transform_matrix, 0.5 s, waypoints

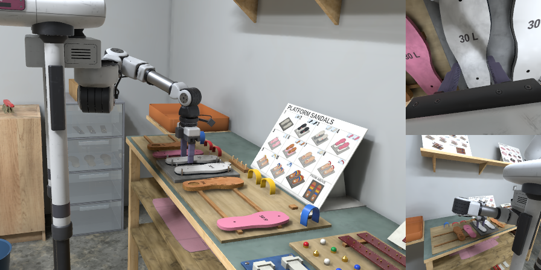R 572 55 43, 0 0 -100, 5 -100 0, 56. Base. Camera 50 -1341 508, 37 90 -25, 93 -37 6
matrix: 0.999 0.048 0.001 0.572 0.048 -0.999 0.002 0.055 0.001 -0.002 -1.000 0.043; gripper: 0.056
base: 0.000 0.000 0.000

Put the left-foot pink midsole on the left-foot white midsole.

matrix: 0.999 0.048 0.003 0.571 0.048 -0.999 0.002 0.059 0.003 -0.002 -1.000 0.064; gripper: 0.065
